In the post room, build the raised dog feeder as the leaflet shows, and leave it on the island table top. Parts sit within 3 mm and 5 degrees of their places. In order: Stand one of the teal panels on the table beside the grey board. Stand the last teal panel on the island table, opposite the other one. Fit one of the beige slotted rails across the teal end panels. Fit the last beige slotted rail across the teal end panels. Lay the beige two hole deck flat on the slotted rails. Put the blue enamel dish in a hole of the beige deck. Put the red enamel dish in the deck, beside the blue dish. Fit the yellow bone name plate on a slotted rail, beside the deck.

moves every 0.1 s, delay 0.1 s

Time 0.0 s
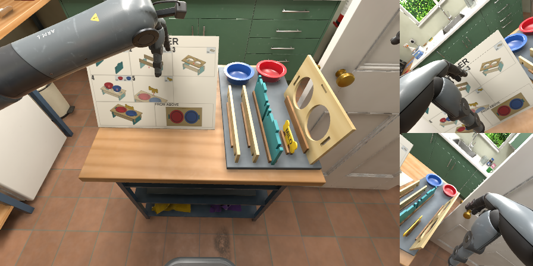C553 R602549332500600500500500600096t517487622i529606624m506607625r482607621e629556245 L475573368501600500500500400096t517513622i529394623m506393625r482393621e401555298 E500553

hold
R500497500 L500498500
R500491500e500491500 L500491500e500491500
R500483500e500483500 L500483500e500482500
R500476499e500477500 L500476500e500477500
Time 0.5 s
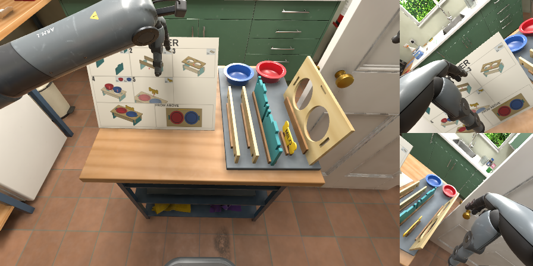C553 R602548332500600500500500600096t517487622i529606624m506607625r482607621e629557245 L476573368501600500500500400096t517513622i529394623m506393625r482393621e401556297 E500553

R499473499e500474501 L499473499e501476501
R499475500e500476501 L500475499e500477500
R500479500e500478500 L500478500e500478500
R501480500e500479500 L500480501e500480500
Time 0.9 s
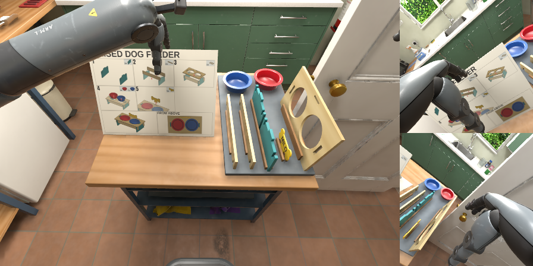C553 R602547332500600500500500600096t517487622i529606624m506607625r482607621e629556246 L476572368501600500500500400096t517513622i529394623m506393625r482393621e401555298 E500553

R500481500e500481500 L500482500e500482500
R500487500e500486499 L500487500e499484499
R500495500 Le499491499
hold
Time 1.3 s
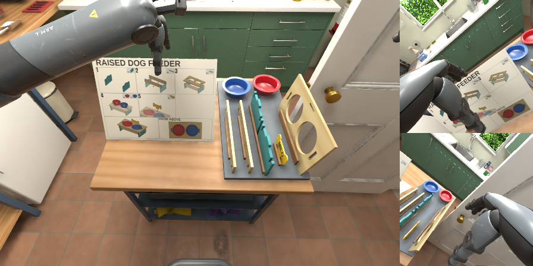C553 R602548332500600500500500600096t517487622i529606624m506607625r482607621e629556245 L475573368501600500500500400096t517513622i529394623m506393625r482393621e401555298 E500553

hold
hold
hold
hold
R498500500500500501500
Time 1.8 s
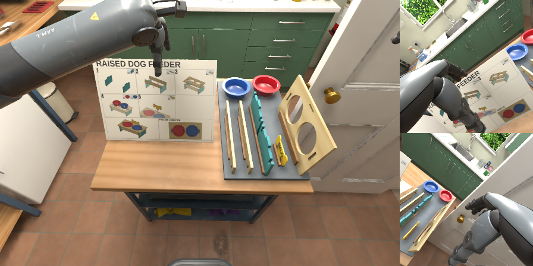C553 R602548332500600500500500600096t517487622i529606624m506607625r482607621e629556245 L475573368501600500500500400096t517513622i529394623m506393625r482393621e401554297 E500553

R494501501500499502500
R488503502499498504500
R483505503499498506500e500497500
R478507503498497509500e500497500
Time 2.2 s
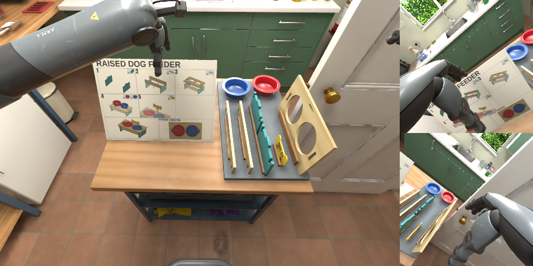C553 R600549333497600500499500600096t517487622i529606624m506607625r482607621e629556246 L475573368500600500500500400096t517513622i529394623m506393625r482393621e401554298 E500553

R473508502497497512500e500500501
R468509501496497514500e500499501
R463509501495497516500e500499502
R460509500493498519500e500498502
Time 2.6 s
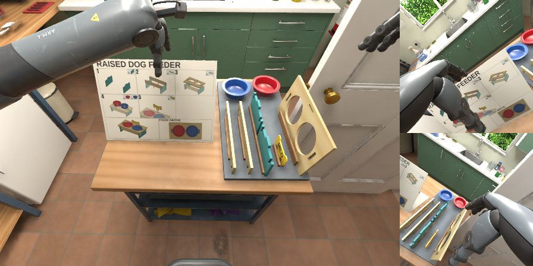C553 R587553334481598495494504600096t517487622i529606623m506607625r482607621e629555246 L475573368500600500500500400096t517513622i529394623m506393625r482393621e401555298 E500553

R457508498491499522500e500497501
R455507496489501525500e500497501
R455505495486502527500e500498501
R456502495482504529500e500499504
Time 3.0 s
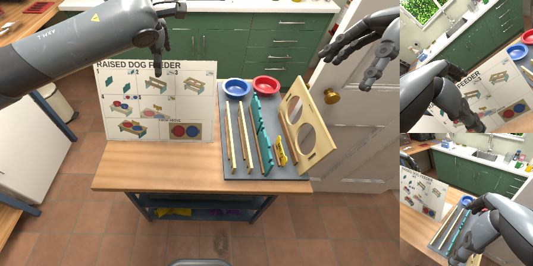C553 R568556332452586483490514598096t517487622i529606623m506607625r482607621e629553246 L475574368500600500500500400096t517513622i529394623m506393625r482393621e401555297 E500553

R459499497479507531500e500499503 L500499500
R463497501475510533500e500499501
R469496505471513534500e500499500
R476497511466516534500e500498500
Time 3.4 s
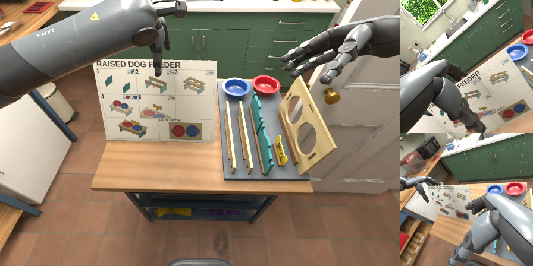C553 R549555331419548468486538591096t517487622i529606623m506607625r482607621e629552248 L475573368501600500500500400096t517513622i529394623m506393625r482393621e401554297 E500553

R484499518463519534500e500497500 Le500502500
R491498523464519531500e500495500
R494489522471516527500e500488500
R495478518481513523500e500482498
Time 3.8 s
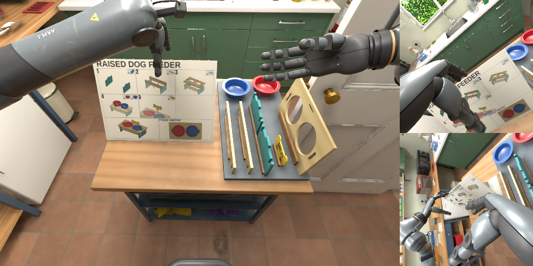C553 R540551338402488482479572566096t517487622i529606623m506607625r482607621e628551248 L475573368501600500500500400096t517513622i529394623m506393625r482393621e401555298 E500553

R497472516487511519500e499478498
R500474517488512517500e498476497
R505480520486514516500e497476496
R510489522484515514500e496476496
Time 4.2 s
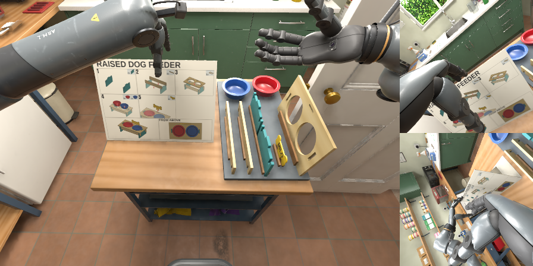C553 R540540347410457505466578552096t517487622i529606623m506607625r482607621e628542248 L475573368501600500500500400096t517513622i529394623m506393625r482393621e401555298 E500553

R514497523483516513500e496476494
R516502521483516511500e495477494
R515505517483515510500e495479493
R514506512485514508500
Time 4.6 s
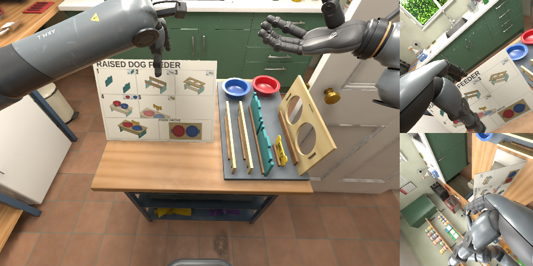C553 R545537357424446536461583541096t517487622i529606623m506607625r482607621e626532246 L475573368500600500500500400096t517513622i529394623m506393625r482393621e401555298 E500553

R513509508486514507500
R516514508482515508500
R523522514472518514500e498494495
R528531520461521523500e503507502
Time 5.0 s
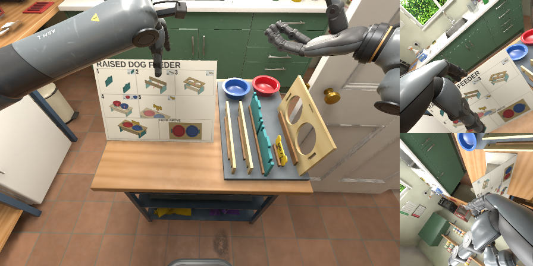C553 R553541362441450563458586529096t517487622i529606623m506607625r482607621e623523242 L475573368500600500500500400096t517513622i529394623m506393625r482393621e401555298 E500553

R524538519454522529500
R515542512452522530500
R503542501453519528500e503511515
R492541490454516526500e501507516
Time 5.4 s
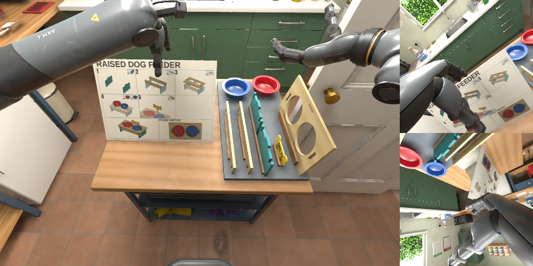C553 R563558371480488597430571494096t517487622i529606623m506607625r482607621e625527245 L475573368500600500500500400096t517513622i529394623m506393625r482393621e400555297 E500553

R483539481453515524500e500506518
R478534474455513519500e499505519
R477527470458511514500e498503519
R476521467461510511500e497501518
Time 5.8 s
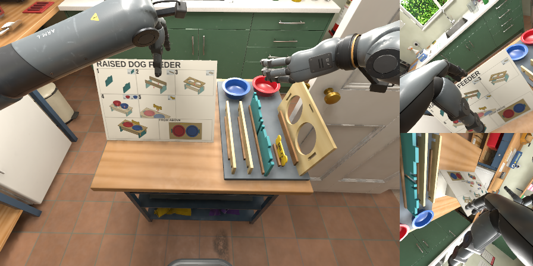C553 R558577363495549587408532477096t517487622i529606623m506607625r482607621e625530252 L475573368501600500500500400096t517513622i529394623m506393625r482393621e401555298 E500553

R477515465464509508500e497499515
R479509464467507506500e496499515
R481505466470505504500e496498514
R484502468473504502500e496497512
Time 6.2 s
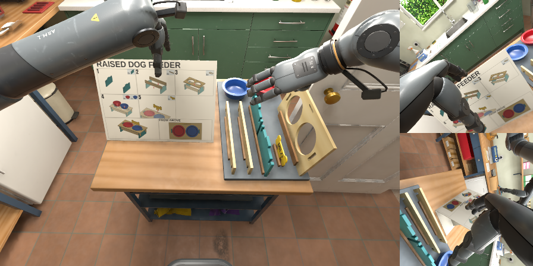C553 R548586347496587550402507479096t517487622i529606623m506607625r482607621e624530259 L475573368500600500500500400096t517513622i529394623m506393625r482393621e401555298 E500553

R488500471476504500500e496498511
R490499475479503499500e496497510
R492497479483502498500e496496509
R494497482487502498500e497497506
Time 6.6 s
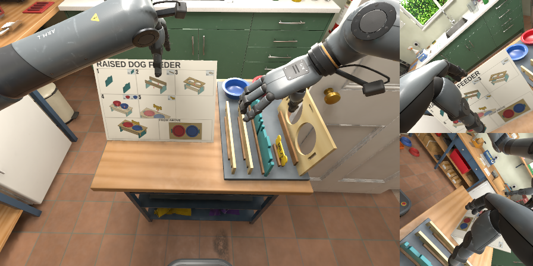C553 R543587333497599516401500484096t517487622i529606623m506607625r482607621e622528264 L475573368500600500500500400096t517513622i529394623m506393625r482393621e401555298 E500553

R496498486490501499500e498498504
R497498492494500499500
R499499497497500499500
R500500499
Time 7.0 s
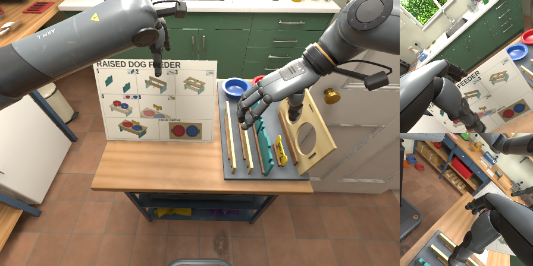C553 R541585326500600501401500486096t517487622i529606623m506607625r482607621e621527266 L475573368501600500500500400096t517513622i529394623m506393625r482393621e401555298 E500553

hold
hold
B503500498
B513500492
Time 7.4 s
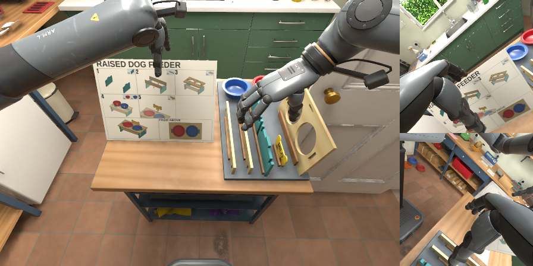C553 R541585326500600500401500486096t517487622i529606623m506607625r482607621e621527266 L475573368501600500500500400096t517513622i529394623m506393625r482393621e401555298 E500553

B528500482
B542499473
B550498467
L503504507 B551498467
